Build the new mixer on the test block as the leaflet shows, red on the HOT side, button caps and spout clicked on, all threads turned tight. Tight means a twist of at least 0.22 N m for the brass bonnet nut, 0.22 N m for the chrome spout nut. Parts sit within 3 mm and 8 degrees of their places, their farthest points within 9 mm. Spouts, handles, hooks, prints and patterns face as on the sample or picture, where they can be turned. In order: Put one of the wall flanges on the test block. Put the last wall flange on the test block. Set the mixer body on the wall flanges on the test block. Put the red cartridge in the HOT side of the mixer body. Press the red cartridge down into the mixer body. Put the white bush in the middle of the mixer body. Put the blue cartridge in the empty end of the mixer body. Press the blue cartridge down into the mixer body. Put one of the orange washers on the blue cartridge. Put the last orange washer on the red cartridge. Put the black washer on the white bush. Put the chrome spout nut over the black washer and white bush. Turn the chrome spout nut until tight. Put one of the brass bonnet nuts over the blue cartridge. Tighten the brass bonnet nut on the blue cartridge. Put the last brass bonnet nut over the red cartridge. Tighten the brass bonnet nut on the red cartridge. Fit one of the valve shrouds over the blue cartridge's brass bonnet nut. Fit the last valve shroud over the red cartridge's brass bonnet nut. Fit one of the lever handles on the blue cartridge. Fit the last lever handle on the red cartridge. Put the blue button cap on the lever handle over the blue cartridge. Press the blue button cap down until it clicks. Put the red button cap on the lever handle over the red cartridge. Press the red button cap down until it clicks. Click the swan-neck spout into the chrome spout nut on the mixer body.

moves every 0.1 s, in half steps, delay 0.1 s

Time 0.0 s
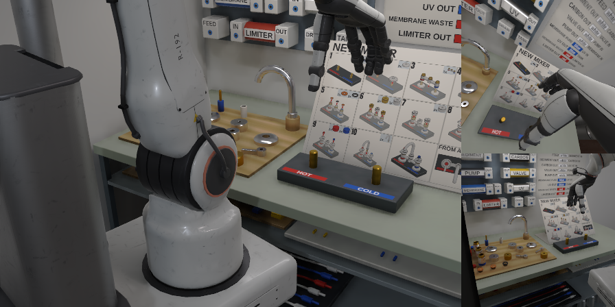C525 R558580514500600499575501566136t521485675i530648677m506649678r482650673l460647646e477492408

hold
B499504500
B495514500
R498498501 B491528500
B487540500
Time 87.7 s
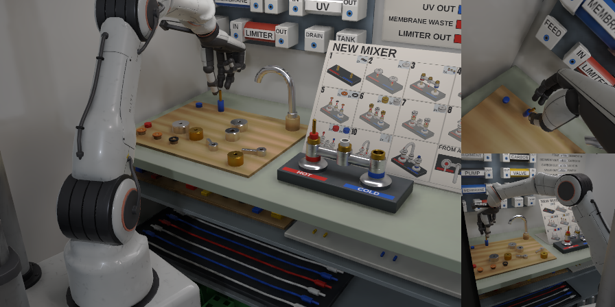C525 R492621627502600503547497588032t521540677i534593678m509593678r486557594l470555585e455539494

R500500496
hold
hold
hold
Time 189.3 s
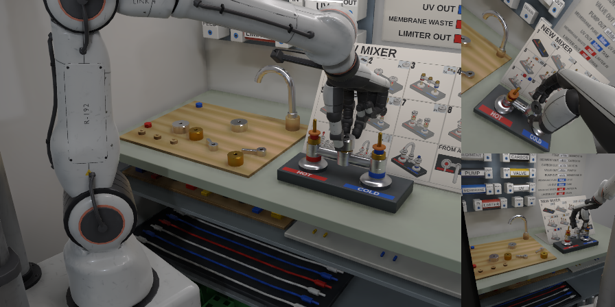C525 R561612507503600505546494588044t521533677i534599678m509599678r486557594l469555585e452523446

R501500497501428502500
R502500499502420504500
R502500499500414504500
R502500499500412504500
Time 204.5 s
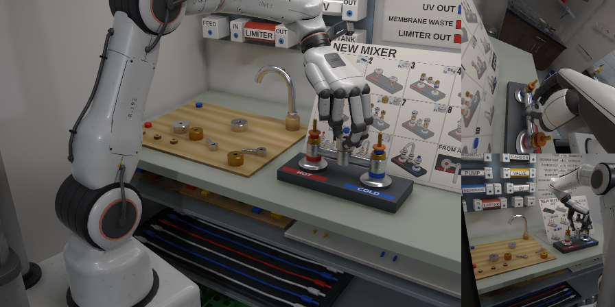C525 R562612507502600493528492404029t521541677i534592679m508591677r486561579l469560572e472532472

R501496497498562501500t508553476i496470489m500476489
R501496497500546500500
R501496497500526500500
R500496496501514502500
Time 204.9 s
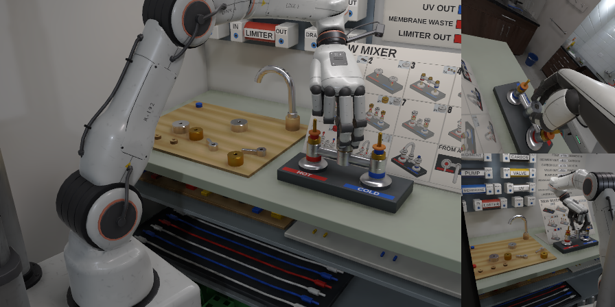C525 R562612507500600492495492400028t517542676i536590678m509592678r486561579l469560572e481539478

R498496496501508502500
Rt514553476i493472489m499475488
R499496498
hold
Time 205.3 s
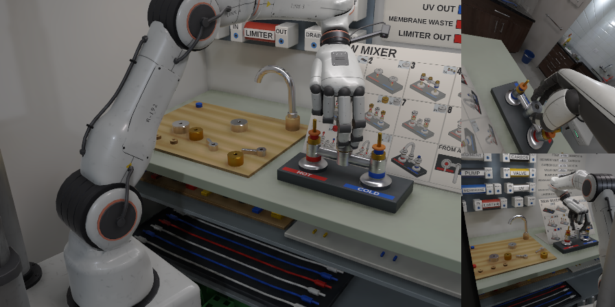C525 R562612507499600492491492401028t516542676i536590678m509592678r486561579l469560572e482540478

Rt516553476
hold
hold
R498494496
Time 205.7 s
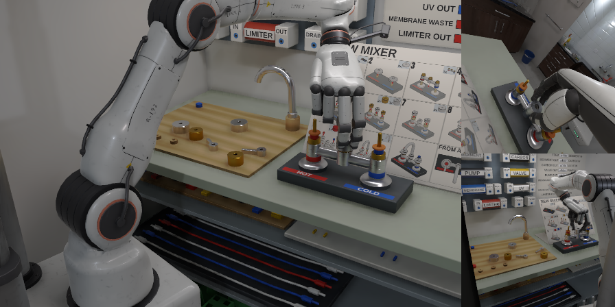C525 R562612507499600492492492401028t518541676i536590678m509592678r486561579l469560572e482540478

R500492496
hold
hold
R498494496t514553475i493471488m499475488
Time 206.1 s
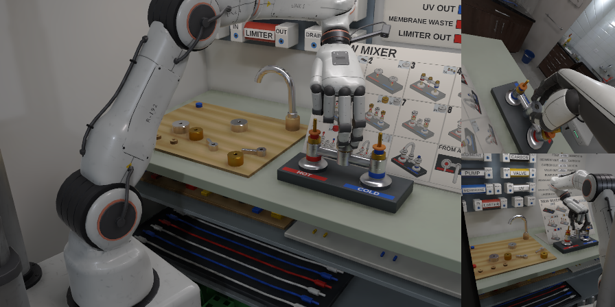C525 R562612507499600492492492401028t520541677i536590678m508592678r486561579l469560572e482540478

hold
Rt507529491i496485495m500487495
Rt498500500i502499500m501500500
Rt498499500i502500500m501501500
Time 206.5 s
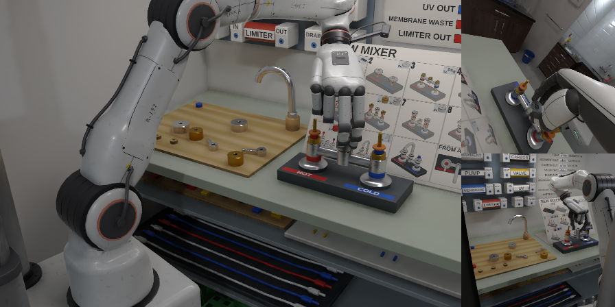C525 R562612507499600492491492401030t521540677i535591678m508592678r486561579l469560572e482540478

Rt499499500i501501500m500502500
R499496498498496501500t500500499i500502499m500502499
R497500499498486501500t500499499i500503499m500503499
R497500499500468500500t501494499i499508500m500509500r500498505l501497503
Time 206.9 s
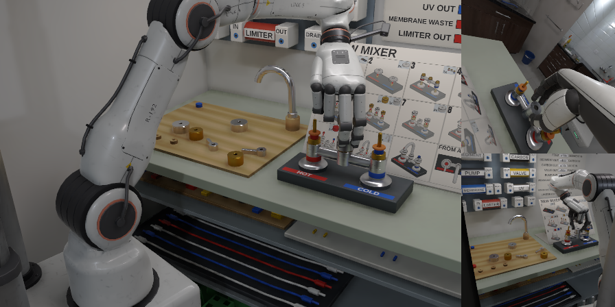C525 R562611507499600491496491400035t520537677i536593678m508595677r486561579l469560572e481539478

R496498497502448499500l500498504
R496496497502432499500t502496500i498504500m500504500r500498510l501497508
R495496498500420500500t501500500m501498500r500498507l500499505
R495496498500414500500t501502500r500500505
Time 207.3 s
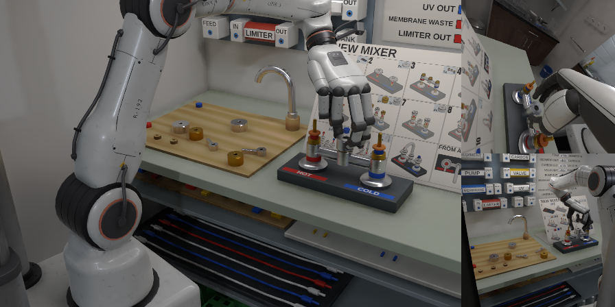C525 R562611507502600492543492410047t521532676i534599678m509601677r486558589l469556580e469530469

R496498497502412499500r500500503l501500502
R496498497504418498500r500500503l501500502
R496496496504426498500l501500502
R496496496501444497500r500499502l500500502
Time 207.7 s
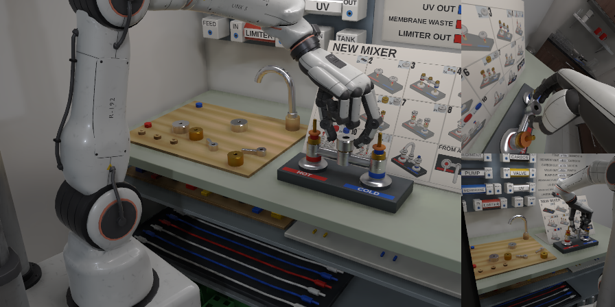C525 R562611507505600495588493452044t521534676i534599678m509599678r486558592l470556582e453524453

R496498497501464497500l500500502
R497498499502480499500r500500501
R499498498502490499500l501499501
R499498498502496499500l501499501
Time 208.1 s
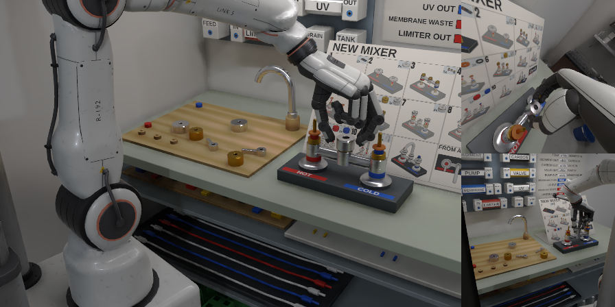C525 R561611507506600496595493470044t521534676i534599678m509599678r486557594l469556584e449523449

hold
hold
hold
hold
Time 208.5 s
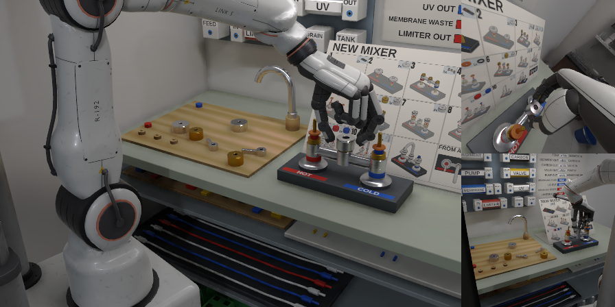C525 R561611507506600497595493470044t521534676i534599678m509599678r486557594l470555585e448523448

R499500498
R500502500
hold
hold
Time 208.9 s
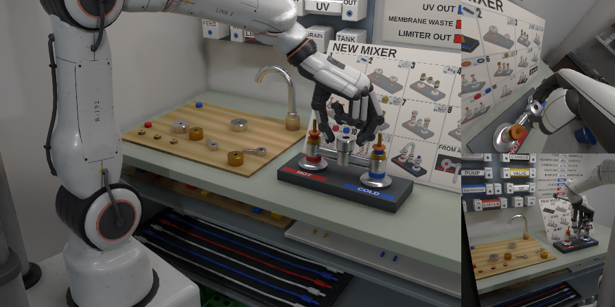C525 R561612507506600497595493470044t521534676i534599678m509599678r486557594l470555585e449523448

hold
Rt500504500i500496500m500495500
R499500498500498500500
Ri500496500
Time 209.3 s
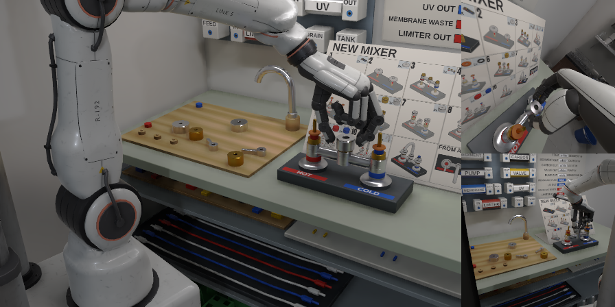C525 R561612507506600497595493471038t522536676i534596678m509595678r486557594l470555585e448523448

R499498498500502500500t500503500i500496500m500495500
R499498498500510500500i500496500
R500500500500518500500t500498500i500496500m500495500
R500500500500536500500t501508498i499496499m499496498r500500499l500500499
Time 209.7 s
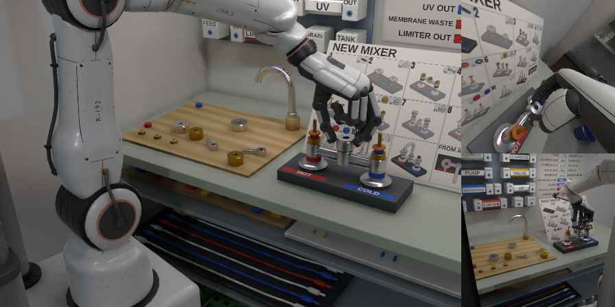C525 R561611507506600497593493464034t521537676i534593678m509592678r486557594l470555585e450523450

R500502500500550500500t503529491i498487496m499487494r500500496l500501497
R500502500500558500500t506548481i497479492m498478489l501500496
R500500500498556501500t507552478i496477491m499476489r500500496l501501496
R500500500498542501500i496476491m499475489r500500496l501501496
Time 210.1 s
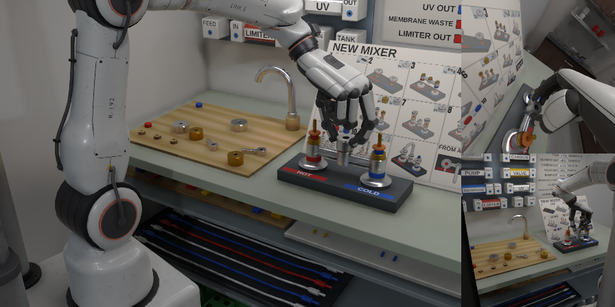C525 R561612507506600495572492431028t518541675i535590677m508591677r486557590l470556581e459526459

R499500498498524501500t510550479r500500496
R498500496501512502500t512550479r500501496l500501497
R500500496501506502500t513550478r500501496l500501497
hold
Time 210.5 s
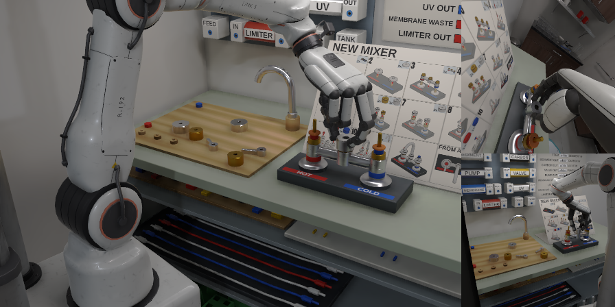C525 R562611507505600494563492423028t516541675i536589677m508591677r486558585l470558576e462527462

Rt514550478r499501496l500501497
R498500496500502500500
hold
R500500496500504500500t514550478i494476491r500502498l500501498
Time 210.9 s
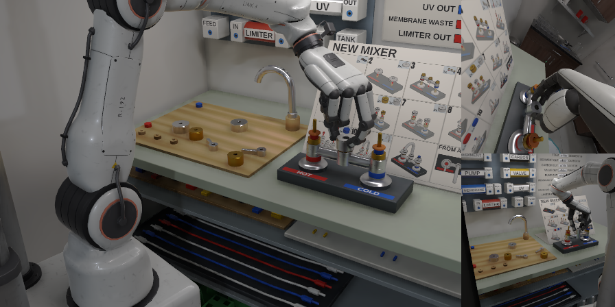C525 R562611507504600494563492423028t517542675i536589677m508591677r486558581l469559574e462527463

R500500496500508500500
R498502496500514500500
R498502496500522500500
R498502496500526500500
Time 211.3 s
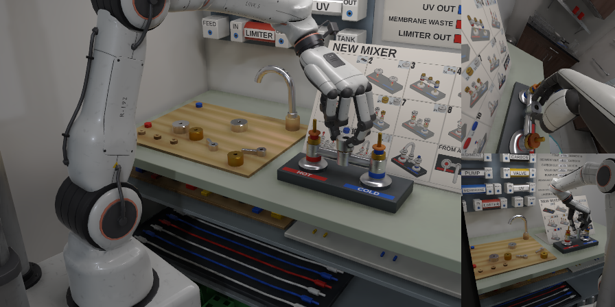C525 R562611507504600493556492417028t518541675i535590677m508591677r486560580l469559572e464528465

R499502498500522500500t514550477r499501499
R498502496500516500500
R498502496501510502500
R498500496501508502500
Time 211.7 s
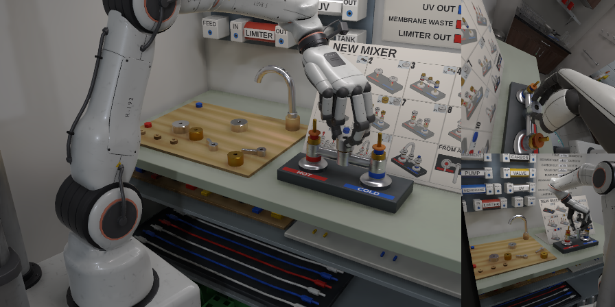C525 R562611507503600493546492412028t519542675i535590677m508591677r485561579l469560572e467530468

hold
Rt515550477i495475490
hold
hold
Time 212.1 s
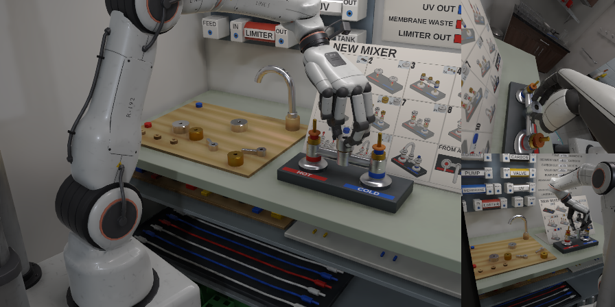C525 R562611507503600493545492411028t520542675i535590677m508591677r485561579l469560572e468530468

R498502496500510500500
R498502496500520500500
R500502496500534500500
R498502496500542500500
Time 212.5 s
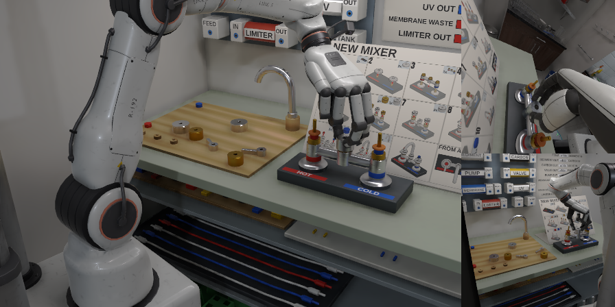C525 R562611507502600492534492406028t521542675i535590677m508591677r485561579l469560572e471532471

R499502498500534500500
R498502496500524500500
R498502496500516500500
R498502496500510500500
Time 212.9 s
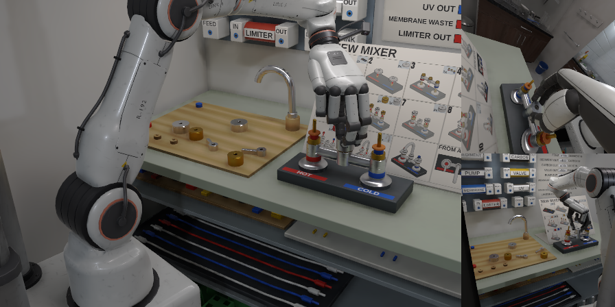C525 R562611507501600492517492402028t519542675i535590677m508592677r485561579l469560572e475535474

hold
hold
Rt509527492i497487496m500486495
Rt499500500i500499500m500499500
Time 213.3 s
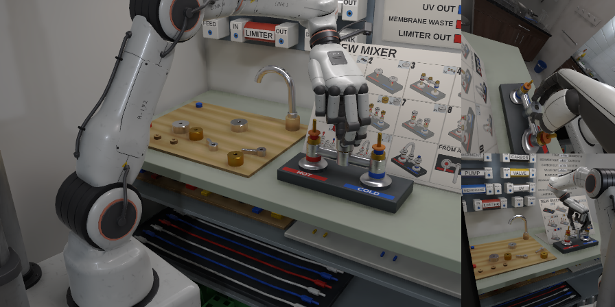C525 R562611507501600492516492402028t519541675i535590677m508591677r485561579l469560572e476535475

Rt500499500i500501500m500501500
Rt500499499i500502500m500502500
Ri500502500m500502500
R499498498t501499500i500502500m500503500
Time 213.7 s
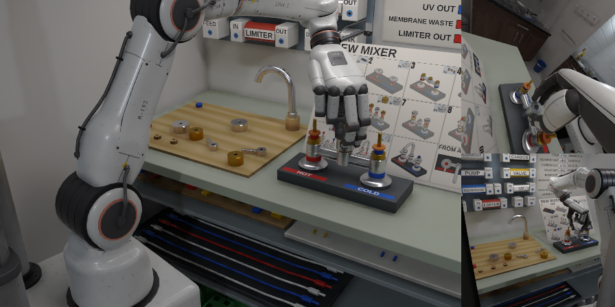C525 R562612507501600492515492401034t518538675i535593678m508594678r485561579l469560572e476535475

R499488498t502494501i500507500m500507500r500500504l501498505
R497474499t503494501i499507500m500506500r500498505l500498504
R494454501502498499500t502496501i499505500m500503500r500497510l501497508
R485444505501494502500t501497500i499503500m500502500l500499505
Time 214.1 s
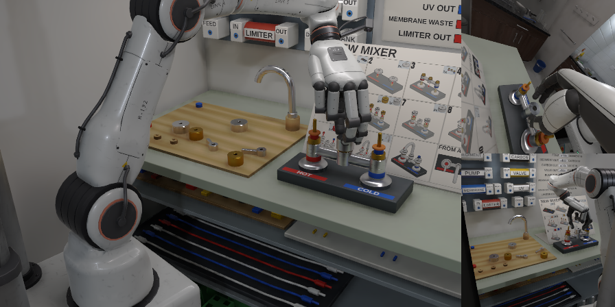C525 R561606507501600492515492401046t521532676i534600678m508600678r486558585l469557577e475535474

R466450513500482500500r500500505l500500504
R446466522500472500500r500500503l501500502
R436480528500468500500r500500503l501500502
R431492532500464500500l501500502
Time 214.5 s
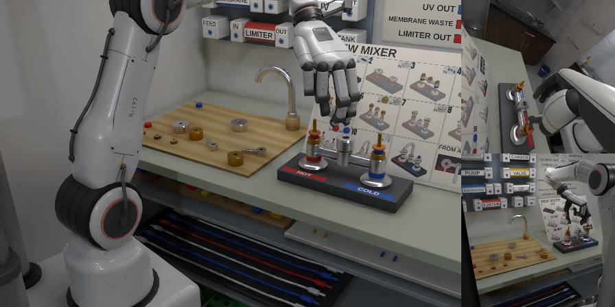C525 R551598512502600493533492406049t521531676i534601678m508601678r486558591l469556582e465530469

R430498530501464502500r500500502l500500502
R429498529503464501500r500499502
R432498530503466501500l501499501
R430498530501466502500l501499501
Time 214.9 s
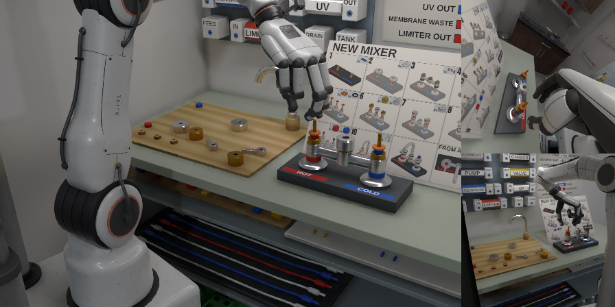C525 R536598520504600494558493419049t521531676i534601678m508601678r486557594l469556584e454525461

R432498530501464502500
R430498530501464502500
R432498530503466501500
R432500530503464501500
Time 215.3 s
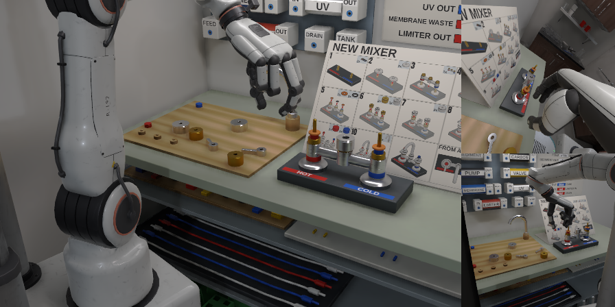C525 R521598527506600495577493437049t521531676i534601678m508601678r486557594l470555584e447523453

R432506530501464502500
R435520530502466504500
R442546527502470504500
R452568520501474502500
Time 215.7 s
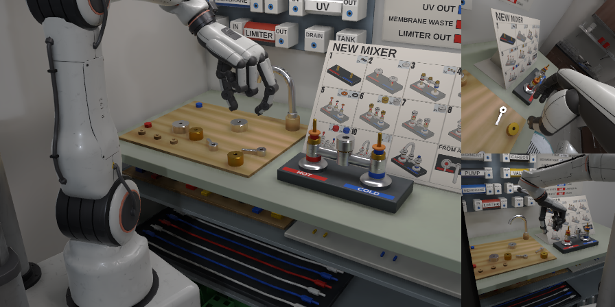C525 R507604534506600496591493459049t521531676i534601678m508601678r486557594l470555584e444523447

R469580513503482501500
R483578506504490503500
R492566502
R497550499
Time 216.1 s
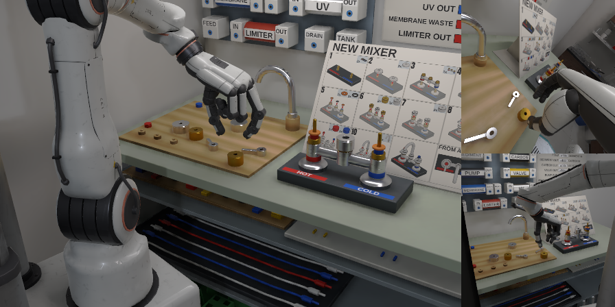C525 R502620536506600497595494468049t521531676i534601678m508601678r486557594l470555584e444523448

R501534497500500500500
R501518497
R502506499m501500500
R502502499
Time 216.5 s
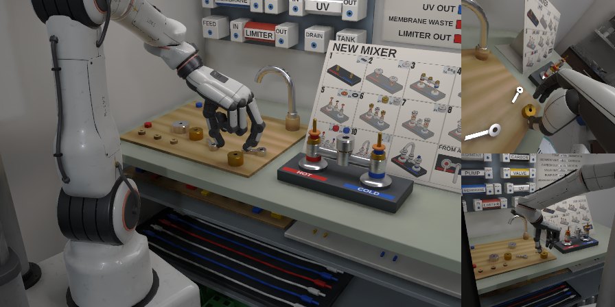C525 R502625536506600497595494468049t521531676i534601678m509601678r486557594l470555584e444523450

hold
hold
hold
R501508497
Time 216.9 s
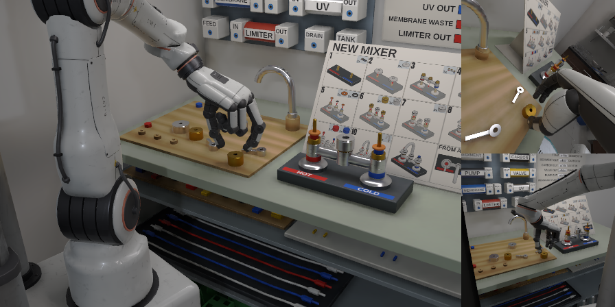C525 R502626536506600497595494468049t521531676i534601678m509601678r486557594l470555584e445523450

R499518498
R499530498
R500534500
R501526497
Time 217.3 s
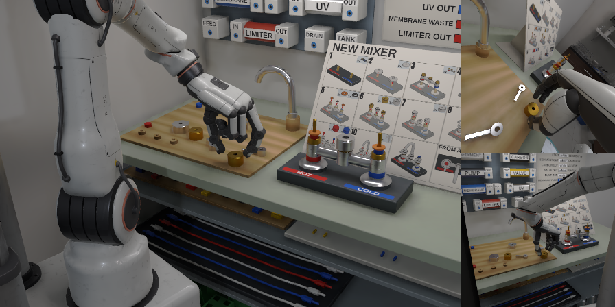C525 R502632536506600497595494468049t521531676i534601678m509601678r486557594l470555584e445523453

R501512497503500501500
R501506497
hold
hold
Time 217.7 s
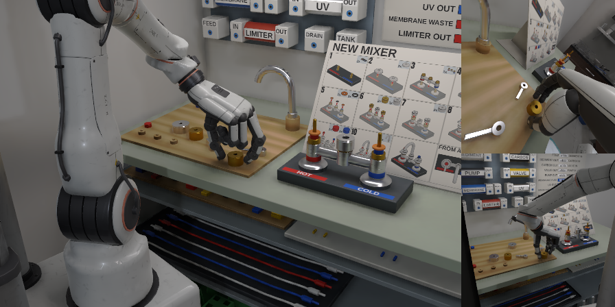C525 R502634536505600498595494468049t521531676i534601678m509601678r486557594l470555584e445523454

hold
Rt500504500i500497500m500495500
hold
Ri500497500m500495500
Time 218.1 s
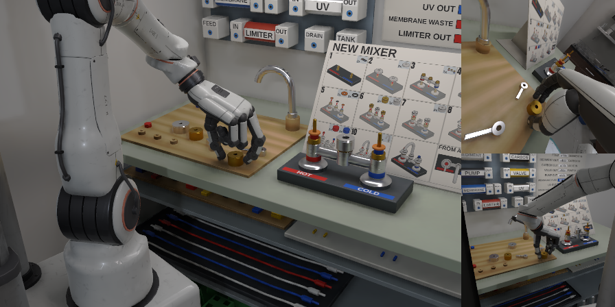C525 R502634536505600498595494468043t521534676i534599678m509598678r486557594l470555584e445523454

Rt500503500i500497500m500495500
Ri500497500m500495500
Rt500503500i500497500m500495500
Rt500503500i500497500m500495500
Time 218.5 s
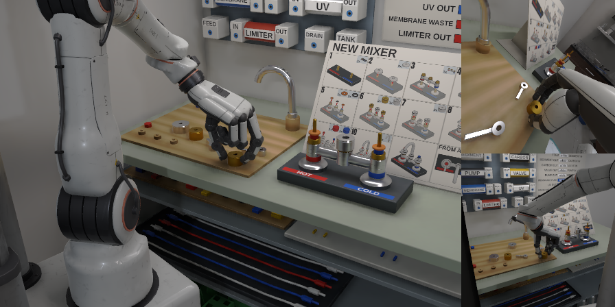C525 R502634536505600498595494468036t521536676i534596678m509592678r486557594l470555584e445523454

Ri500497500m499500500
Rt500498501i500497501m500501500
Rt500498500i500497500
Ri500496500
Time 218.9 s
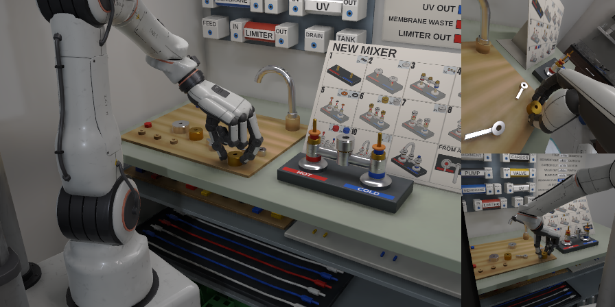C525 R502634536505600498595494468036t521535677i534592678m509592678r486557594l470555584e445523454

Ri500494500
hold
Rt501507499i499499499m500497499r500501499
Rt502517497i499497498m499493498r500500496l501501497
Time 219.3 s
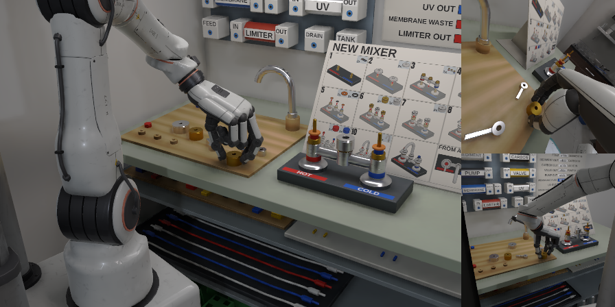C525 R502634536505600498595494468035t521534676i534589678m509592678r486557594l470555584e445523454

Rt502524494i498493497m499490496l501501496
Rt502521495i498489497r500500496
Rt501520495i498487496m500489496r500500496l501501496
Rr500500496
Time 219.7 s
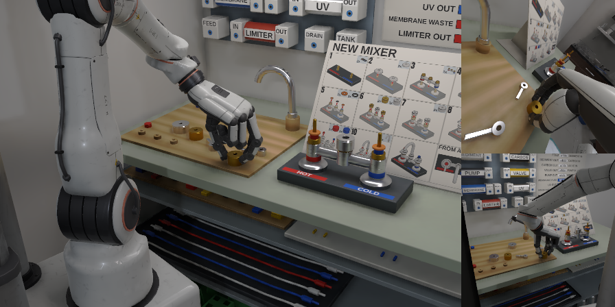C525 R502634536505600498595494468030t521539676i533590678m509590677r486557589l470557580e445523454

Rr500501496l500501497
Ri498489497m500491497r500501496l500501497
R499494498
R499482498r500501496l500501497
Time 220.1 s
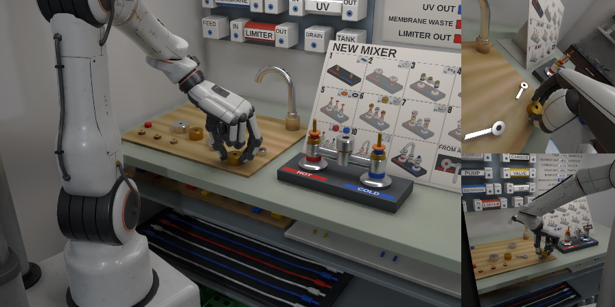C525 R502633536505600498595494468030t521538676i533590678m509590678r486558584l470558576e445523453

R501462497
R504440498m499490496r500501497l500501497
R505420497500498500500r499502498
R508404494500496500500t502522494i499488496
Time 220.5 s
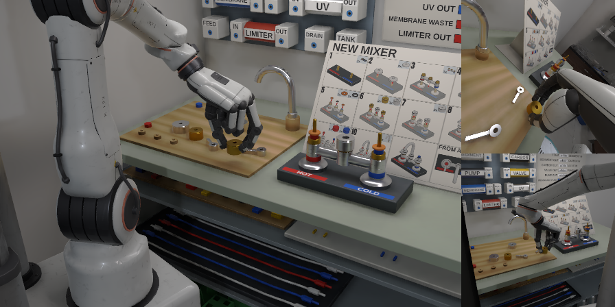C525 R502621536505600498595494469030t521538676i533590678m509590677r486559581l469559573e444523448

R513398491500494500500t502525493i498486496m500488495r499502499
R521398487500492500500t502528492i498485495m500487495r500502499
R531406482498488501500t502529491i497484495m500486494
R544412476497482499500
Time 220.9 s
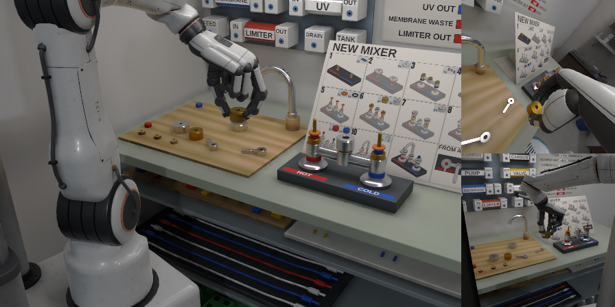C525 R507600534505600499597495475030t520539676i534590678m509589677r486561580l469559572e442523439

R560430468499476498500t503529491
R572454460499470498500
R579478456501466497500
R581492455501466497500
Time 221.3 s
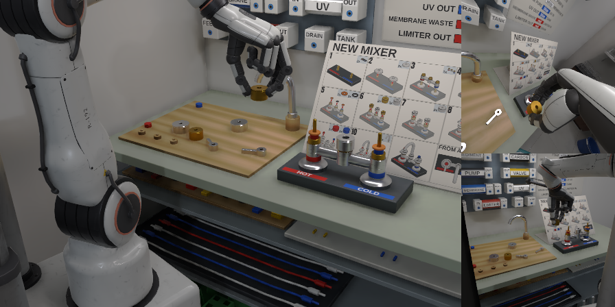C525 R521589526505600499600495497029t520539676i534589678m509589677r486561580l469559572e436524431

R580498454501466497500
R581502455501466497500
R581502455501466497500
R581502455501466497500
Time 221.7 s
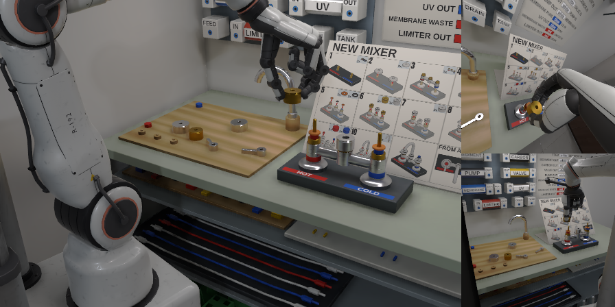C525 R539589516504600499597497524029t520539676i534589678m509589677r486561580l469559572e431524432

R581500455503466496500
R581500455503468496500
R579500456503468496500
R579500456503468496500
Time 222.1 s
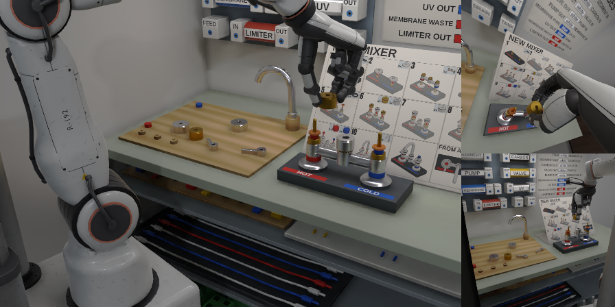C525 R556589507504600501587496549029t520539676i534589678m509589677r486561580l469559572e435523439

R573500459501470497500
R567502464501472497500
R560502468501476497500
R547502474501480497500
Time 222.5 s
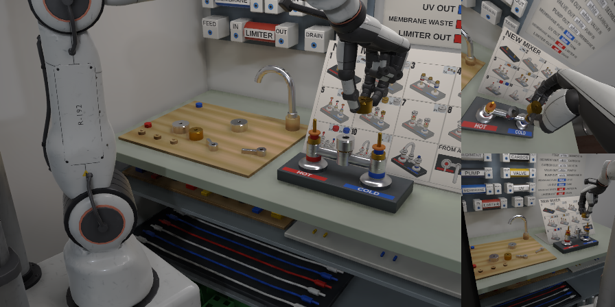C525 R571589499504600503575495566029t520539676i534589678m509589677r486561580l469559572e447523445

R535500480500486500500
R521500487500492500500
R510498493
R502498495499498498500
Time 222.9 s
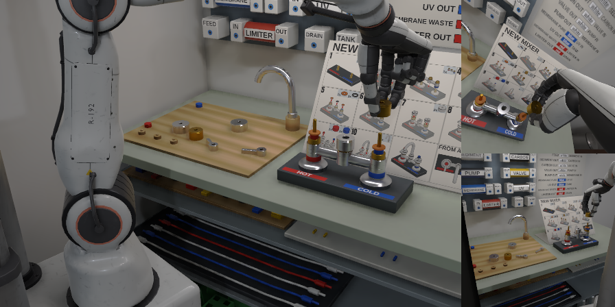C525 R576589496504600504569495572029t520539676i534589678m509589677r486561580l469559572e454523446

R501498497
hold
Rt504529491
hold
